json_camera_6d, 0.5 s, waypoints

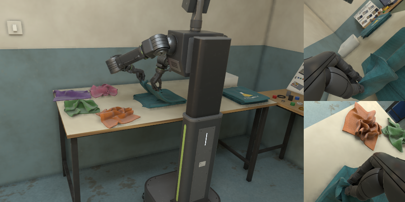R 43 -75 1700, 23 85 47, -85 41 -33, 2, tips 12 27 105, 17 42 105, 4 42 105, -11 39 102, -24 40 92. L -72 -156 1895, 27 83 48, -84 44 -31, 3, tips 13 -28 105, 19 -44 106, 5 -43 106, -11 -39 103, -24 -40 92. Base. Camera 658, 6 -93 -36
{"right": {"position": [0.043, -0.075, 1.700], "rotation": [0.473, 0.325, -0.819, -0.849, 0.415, -0.327], "gripper": 0.002, "thumb": [0.012, 0.027, 0.105], "index": [0.017, 0.042, 0.105], "middle": [0.004, 0.042, 0.105], "ring": [-0.011, 0.039, 0.102], "little": [-0.024, 0.040, 0.092]}, "left": {"position": [-0.072, -0.156, 1.895], "rotation": [0.470, 0.326, -0.820, -0.842, 0.444, -0.305], "gripper": 0.003, "thumb": [0.013, -0.028, 0.105], "index": [0.019, -0.044, 0.106], "middle": [0.005, -0.043, 0.106], "ring": [-0.011, -0.039, 0.103], "little": [-0.024, -0.040, 0.092]}, "base": [0.000, 0.000, 0.000]}

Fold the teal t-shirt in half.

{"right": {"position": [0.015, -0.018, 1.707], "rotation": [0.473, 0.324, -0.819, -0.837, 0.456, -0.303], "gripper": 0.000, "thumb": [0.015, 0.052, 0.096], "index": [0.016, 0.029, 0.100], "middle": [0.004, 0.036, 0.102], "ring": [-0.011, 0.039, 0.102], "little": [-0.023, 0.040, 0.092]}, "left": {"position": [-0.100, -0.098, 1.901], "rotation": [0.468, 0.323, -0.823, -0.809, 0.532, -0.251], "gripper": 0.000, "thumb": [0.015, -0.054, 0.095], "index": [0.016, -0.029, 0.100], "middle": [0.004, -0.037, 0.102], "ring": [-0.010, -0.038, 0.102], "little": [-0.023, -0.040, 0.092]}, "base": [0.000, 0.000, 0.000]}
